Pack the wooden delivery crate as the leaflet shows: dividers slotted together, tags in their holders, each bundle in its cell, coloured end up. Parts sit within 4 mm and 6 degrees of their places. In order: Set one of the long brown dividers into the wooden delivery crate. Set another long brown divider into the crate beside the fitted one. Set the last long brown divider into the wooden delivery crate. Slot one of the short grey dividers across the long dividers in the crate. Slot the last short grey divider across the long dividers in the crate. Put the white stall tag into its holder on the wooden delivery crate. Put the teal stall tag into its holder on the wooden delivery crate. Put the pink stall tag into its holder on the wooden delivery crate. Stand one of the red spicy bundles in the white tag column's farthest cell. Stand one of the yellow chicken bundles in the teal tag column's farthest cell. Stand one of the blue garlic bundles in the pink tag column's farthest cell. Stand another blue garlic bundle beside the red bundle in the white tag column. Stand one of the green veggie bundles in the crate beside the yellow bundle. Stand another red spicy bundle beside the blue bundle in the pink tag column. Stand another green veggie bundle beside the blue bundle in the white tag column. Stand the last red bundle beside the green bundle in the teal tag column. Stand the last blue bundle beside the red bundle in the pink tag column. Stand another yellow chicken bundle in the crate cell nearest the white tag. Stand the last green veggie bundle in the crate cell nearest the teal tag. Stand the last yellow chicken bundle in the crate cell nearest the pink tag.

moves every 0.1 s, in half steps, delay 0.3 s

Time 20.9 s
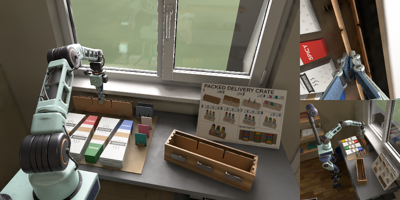C533 R428680522501600499521500598002e418582440

R587448421
R594456421497504500500
R600462423497506500500
R600466426497506500500
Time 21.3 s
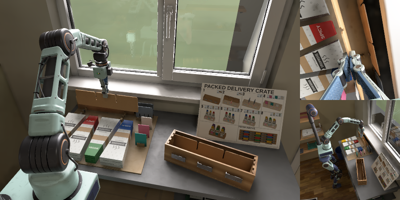C533 R441663509501600500525500597002e422563429

R605470427497506500500
R605474430
R606476433498504499500
R608478432498506499500
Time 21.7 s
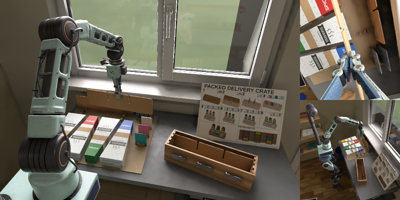C533 R462654492500600499529501596002e430551417

R607482434499506502500
R607484437500506500500
R610486436500506500500
R610486436500506500500
